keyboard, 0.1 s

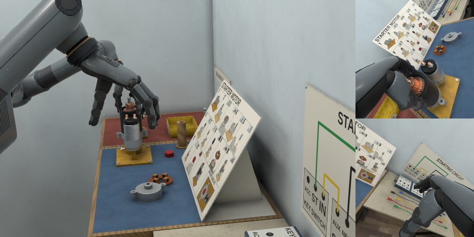R -119 275 870, 0 100 0, 100 0 -6, 96, tips 17 -13 122, 29 106 124, 6 107 125, -18 107 121. L -183 448 1519, 0 100 -1, -88 0 48, 66, tips 18 -6 124, 27 -88 125, 6 -88 125, -14 -43 56. Base. Camera 1461, -1 31 95, 100 5 0

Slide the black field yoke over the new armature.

L> r1 z2 thumb 0 3 0 index 0 -1 -1 middle 0 -2 0
